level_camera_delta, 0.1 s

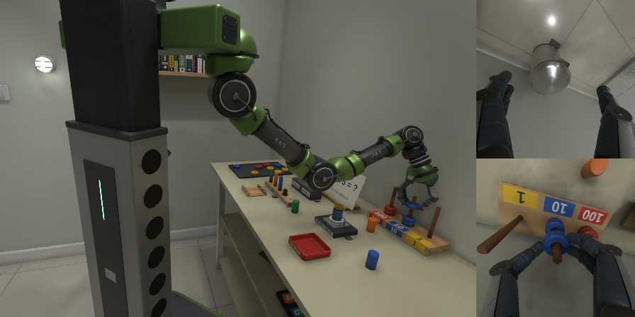R 643 391 818, 7 99 8, -61 -2 79, 33, tips 0 -25 145, 12 25 146, -12 24 147. L -544 648 1429, -30 95 -1, -67 -21 -71, 126, tips 0 75 145, 12 -74 147, -12 -74 147. Base. Camera 1292, 2 30 95, 100 -5 0

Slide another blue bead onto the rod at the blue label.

R500532499500500500485t500510497i500491498m500491498 L500500500500500500500 B500500500
